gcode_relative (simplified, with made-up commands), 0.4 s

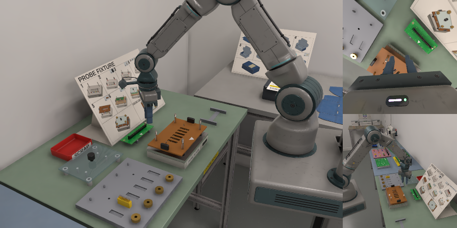R 555 -52 140, 0 0 -100, 51 -86 0, 30. Base. Camera 204 920 725, 23 -84 -48, -97 -26 0

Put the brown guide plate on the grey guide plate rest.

G91 G1 X-68.5 Y61.9 Z-3.0 A-0.4 B-0.1 C-28.7 S29.9
